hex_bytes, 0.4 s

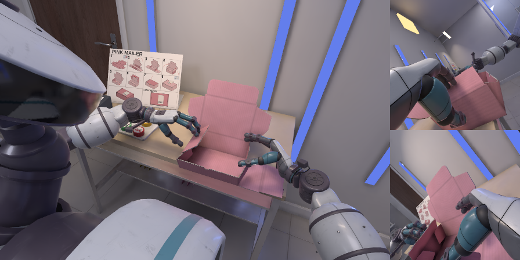R 211 538 643, -92 21 33, 31 -12 94, 119, tips 21 -14 152, 30 130 153, 6 130 155. L -10 555 729, 70 69 -19, -66 73 19, 76, tips 21 -10 154, 30 -106 155, 6 -106 155. Base. Camera 1445, 2 58 82, 100 -4 0

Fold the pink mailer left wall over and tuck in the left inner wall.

80D7E97F77D07EF82D0008008008008008008008008008008008008008008008005E6800800800800800800800800800800800800
